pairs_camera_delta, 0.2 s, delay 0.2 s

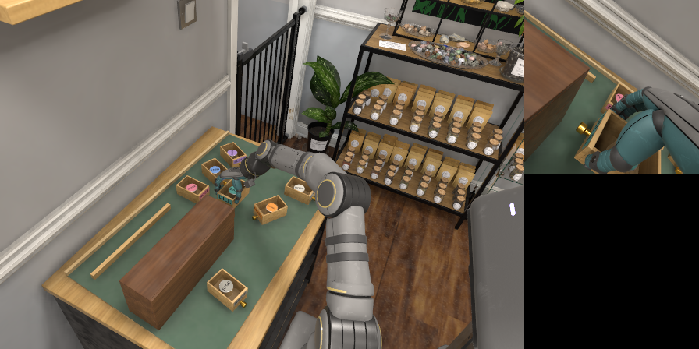R -104 64 1152, -18 83 53, -84 -40 35, 53, tips 13 6 105, 18 71 105, 3 72 105. Base. Camera 939, 7 -73 -68

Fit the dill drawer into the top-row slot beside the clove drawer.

position x=-26 y=-52 z=-81 rotation rx=-0.6 ry=+7.4 rz=+6.9 grip=-15 thumb thumb_x=+1 thumb_y=+24 thumb_z=-4 index index_x=+0 index_y=-16 index_z=-2 middle middle_x=+0 middle_y=-9 middle_z=-1 | base forward=+0 left=+0 turn_left=+0.0
